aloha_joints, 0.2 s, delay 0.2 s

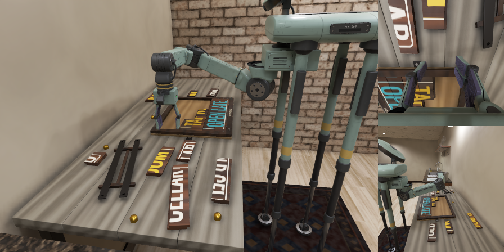R joints 20 110 -80 105 -68 94 -2, 598 274 74, -1 -1 -100, 100 0 -1, 64. Torso joints 587. Base. Camera 334 1127 479, 19 -89 -42, -98 -19 -4
[0.345, 1.912, -1.395, 1.841, -1.189, 1.646, -0.028, 0.53, 0.587, 0.000, 0.000, 0.000]

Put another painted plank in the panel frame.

[0.038, 1.921, -1.487, 1.607, -1.213, 1.639, 0.032, 0.53, 0.588, 0.000, 0.000, 0.000]
